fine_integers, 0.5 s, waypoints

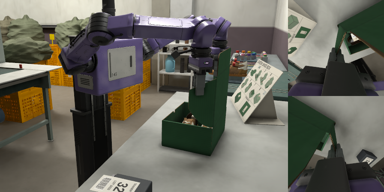R 597 -120 259, 0 0 -100, 77 -64 0, 6. L 525 217 258, 0 0 -100, -44 -90 0, 6. Base. Camera 1006 -963 508, -59 76 -28, 79 61 -1
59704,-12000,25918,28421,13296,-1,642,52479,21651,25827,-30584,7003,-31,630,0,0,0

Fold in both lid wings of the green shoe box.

57295,-7586,25894,31331,2728,26,99,51994,16700,25908,-31157,-4111,21,54,-16,0,4
